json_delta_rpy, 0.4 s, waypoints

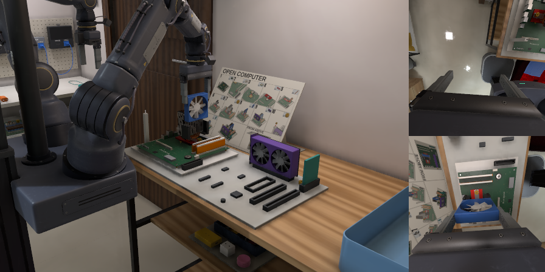R 531 -2 971, 0 0 -100, -100 2 0, 91. L 315 348 1073, 0 0 -100, 0 -100 0, 110. Base. Camera -345 -1014 1315, 63 70 -34, 74 -67 0

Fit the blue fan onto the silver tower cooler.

{"right": {"position": {"x": 0.2, "y": -0.1, "z": -8.4}, "rotation": {"roll": 0.3, "pitch": 0.0, "yaw": 0.0}, "grip": 0.79}, "base": {"forward": -0.1, "left": 0.2, "turn_left": 0.0}}
